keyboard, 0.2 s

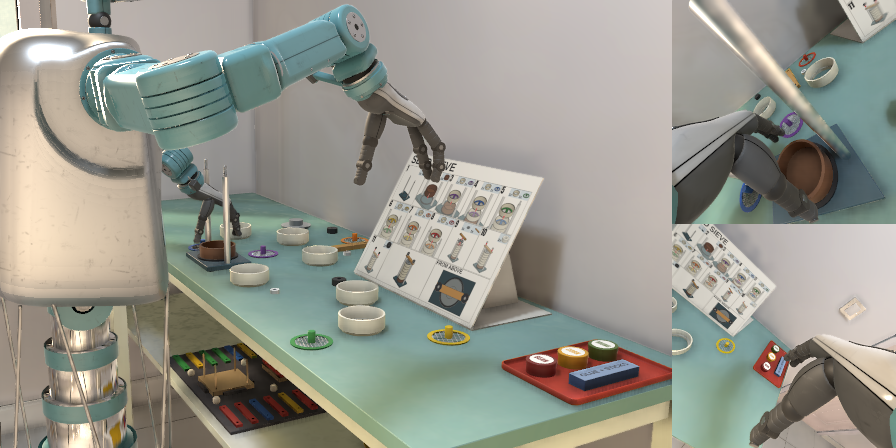R 89 174 1140, 0 100 0, 91 0 42, 96, tips 15 -12 123, 21 106 124, 4 106 125. L -293 443 1906, 0 100 0, -73 0 -69, 96, tips 15 12 123, 24 -106 124, 6 -106 125. Base. Camera 1273, 0 21 98, 100 0 0

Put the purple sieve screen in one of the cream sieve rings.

L> r6 thumb 0 -5 1 index 0 2 1 middle 0 3 0
